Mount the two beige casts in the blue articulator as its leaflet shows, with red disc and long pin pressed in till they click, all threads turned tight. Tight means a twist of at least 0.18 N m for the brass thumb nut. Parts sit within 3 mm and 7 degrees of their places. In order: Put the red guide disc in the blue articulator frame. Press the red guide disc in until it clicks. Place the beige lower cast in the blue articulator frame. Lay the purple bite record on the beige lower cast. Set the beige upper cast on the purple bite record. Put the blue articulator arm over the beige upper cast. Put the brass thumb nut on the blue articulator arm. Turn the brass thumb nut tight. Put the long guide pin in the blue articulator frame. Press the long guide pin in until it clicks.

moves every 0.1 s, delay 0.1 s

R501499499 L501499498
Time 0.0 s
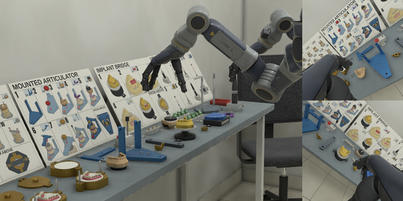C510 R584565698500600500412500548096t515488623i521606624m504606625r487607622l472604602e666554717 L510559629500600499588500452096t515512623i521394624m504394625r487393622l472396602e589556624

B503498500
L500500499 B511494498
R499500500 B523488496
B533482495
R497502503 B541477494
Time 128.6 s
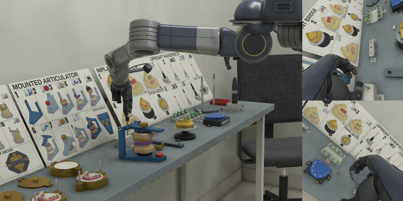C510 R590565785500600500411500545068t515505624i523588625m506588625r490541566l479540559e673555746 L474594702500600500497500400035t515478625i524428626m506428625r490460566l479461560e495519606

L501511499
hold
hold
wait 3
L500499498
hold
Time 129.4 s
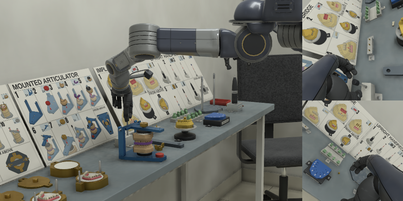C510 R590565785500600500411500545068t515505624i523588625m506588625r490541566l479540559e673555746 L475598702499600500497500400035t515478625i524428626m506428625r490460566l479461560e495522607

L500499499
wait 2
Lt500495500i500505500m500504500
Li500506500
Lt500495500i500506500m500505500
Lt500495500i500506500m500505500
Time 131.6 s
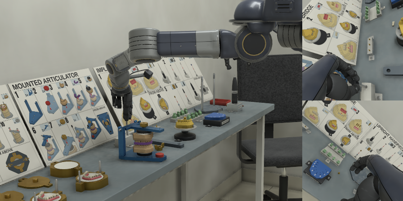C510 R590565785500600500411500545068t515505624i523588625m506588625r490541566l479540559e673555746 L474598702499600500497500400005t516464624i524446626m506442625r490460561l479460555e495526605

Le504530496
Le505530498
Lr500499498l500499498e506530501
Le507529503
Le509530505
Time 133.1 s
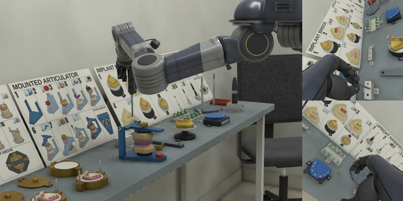C510 R590565785500600500411500545068t515505624i523588625m506588625r490541566l479540559e673555746 L482569688499600500497500400005t515464624i524446626m506442625r490458556l478459551e499542592

L529486450m500507497e516503460
L529490449e521507459
L529496451e525510460
L527505454e529514464
L522513462
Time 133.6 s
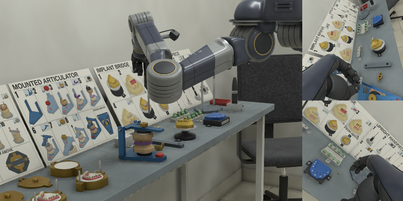C510 R590565785500600500411500545068t515505624i523588625m506588625r490541566l479540559e673555746 L497562662499600501497501400004t516463624i524446625m507441625r490457556l478459551e510545568

L514519477
L507519490
L502511497t500491497
Lt500493498i499503499m499506498
hold
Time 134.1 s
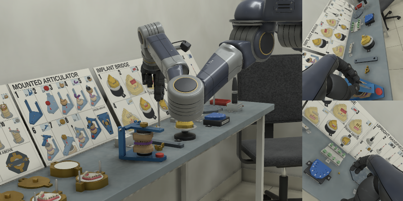C510 R590565785500600500411500545068t515505624i523588625m506588625r490541566l479540559e673555746 L504570651500600501497501400004t516463624i524446625m507441625r490457556l478459551e521554559

hold
L501500499
L501501500501500501500
L502502500501500502500
L502502500501500502500
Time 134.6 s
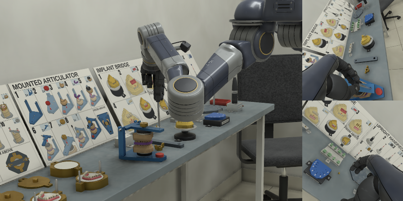C510 R590565785500600500411500545068t515505624i523588625m506588625r490541566l479540559e673555746 L504570651499600501497501400005t515464624i524446625m506442625r490457556l478459551e521554559

L501504500
L501507500
L501509499
L501509499
L501512499
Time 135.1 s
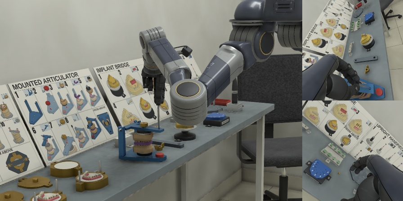C510 R590565785500600500411500545068t515505624i523588625m506588625r490541566l479540559e673555746 L504573651498600502497502400005t515464624i524446625m506442625r490457556l478459551e523557559

L500517499e508508498
L500521499e510510498
L501524499e512513499
L501524499e512514500
L501523499e511512500
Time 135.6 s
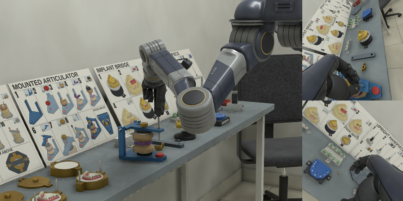C510 R590565785500600500411500545068t515505624i523588625m506588625r490541566l479540559e673555746 L504584651498600502496502400005t515464624i524446625m506442625r490457556l478459551e528562558

L500519499
L500513499
L501507499
Lm500506497
hold
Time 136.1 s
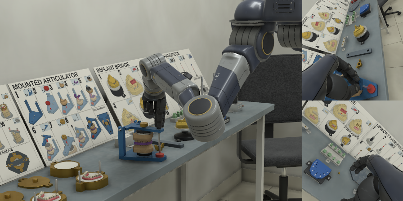C510 R590565785500600500411500545068t515505624i523588625m506588625r490541566l479540559e673555746 L504593651498600502496502400005t515464624i524446625m506442625r490457556l478459551e532567558

Lt500491497
Lm500506497
Lt500493498m500505498
L500499499t500498499i500501499m500502499
L500497499t500501500i500499500m500499500
L500492499t500502500i500498500m500498500
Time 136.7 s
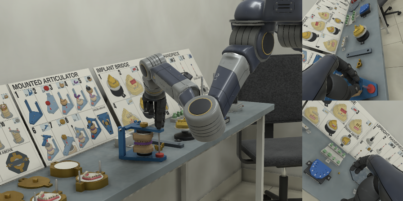C510 R590565785500600500411500545068t515505624i523588625m506588625r490541566l479540559e673555746 L504593651498600502496502400005t515464624i524446625m506442625r490457556l478459551e532567558

L501488499t500503500i500496500m500497500
L501485499t500504500i500495500m500496500
L500485500500498500500t500512500i500485500m500488500r500501502l500500503
L493491505499485499500t500519500i500480500m500481500r500502506l500501503
L486497509497471499500t500525500i499476500m500476500r500501504l501502506
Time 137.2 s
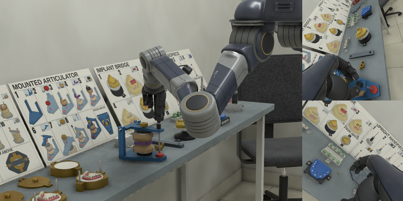C510 R590565785500600500411500545068t515505624i523588625m506588625r490541566l479540559e673555746 L504586651498600502498502400018t515470624i524439625m506436625r490457556l478459551e529564558

L484499511497466499500t500527500i500473500m500474500r500501503l501501504
L483500512497465498500t500524500i500474500m500475500r500502504l500500503e481495515
L483501511497465497500m500484500l500500502
L483503510498465498500t500508499i500492499
L488507508498467498500r500500502
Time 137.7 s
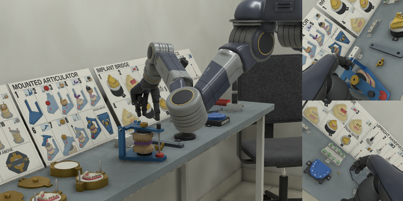C510 R590565785500600500411500545068t515505624i523588625m506588625r490541566l479540559e673555746 L495586657503600495556494417093t515507625i524399626m506398626r490461564l478460557e520562566

L493511504498471497500r500499501l501500501
L497511501499482498500r500499501
L500509500500494500500r500499501e500502502
L501507499l500501501
L501506498
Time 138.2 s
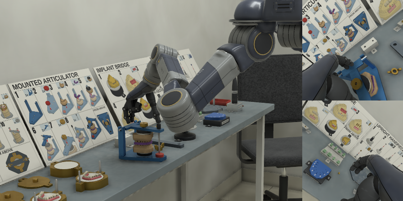C510 R590565785500600500411500545068t515505624i523588625m506588625r490541566l479540559e673555746 L491591660508600495584490447096t515509624i524398625m506397626r490460566l479460559e516565574

L501508498
L500510499
L501512498t500497501m501500500
L501514498
L501514498t500494502
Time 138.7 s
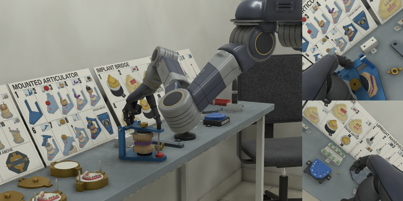C510 R590565785500600500411500545068t515505624i523588625m506588625r490541566l479540559e673555746 L491592660507600495584491447096t515513623i524398625m506398625r490460566l478461560e517565574

hold
Lt501492503m501498501
Lt501491503
L502511497t501490503m501497501
L502497497t501489503
L503481496
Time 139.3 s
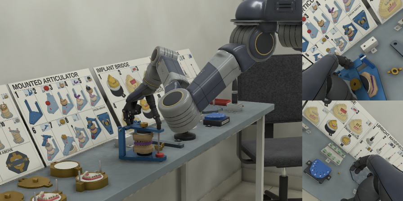C510 R590565785500600500411500545068t515505624i523588625m506588625r490541566l479540559e672555746 L491592660508599494584490447096t515511623i524398625m506397625r490460566l478461560e517565574

L505462490502501503500t500493502m500501500e493485494
L510450480503501504500t500503499e495480487
L515453469503500504500t499506499e504485478
L517462462503500504500e513491473
L516473463502500503500e518496474
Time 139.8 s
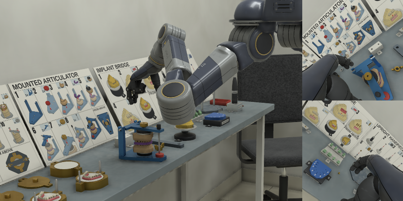C510 R590565785500600500411500545068t515505624i523588625m506588625r490541566l479540559e673555746 L495571650503600498585497447095t515507625i524398625m507397625r490460566l478461560e515558569

L513482470501500502500t500501500e517499479
L507491483
hold
hold
hold
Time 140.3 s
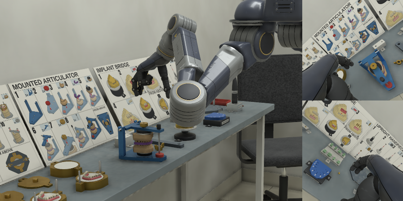C510 R590565785500600500411500545068t515505624i523588625m506588625r490541566l479540559e673555746 L500565640500600500585500447096t515509624i524398625m507397625r490460566l478461560e522557560

hold
hold
hold
hold
hold
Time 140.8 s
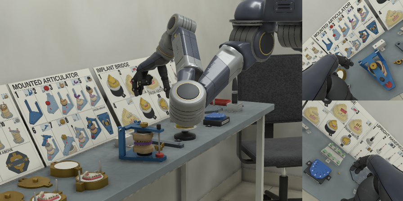C510 R590565785500600500411500545068t515505624i523588625m506588625r490541566l479540559e673555746 L500565640500600500585500447096t515509624i524398625m507397625r490460566l478461560e522557560

hold
hold
hold
hold
hold
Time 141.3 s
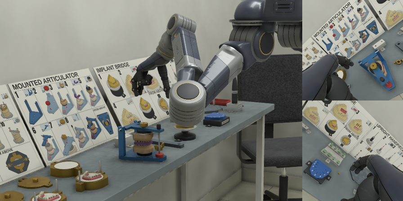C510 R590565785500600500411500545068t515505624i523588625m506588625r490541566l479540559e673555746 L500565640500600500585500447096t515509624i524398625m507397625r490460566l478461560e522557560

done
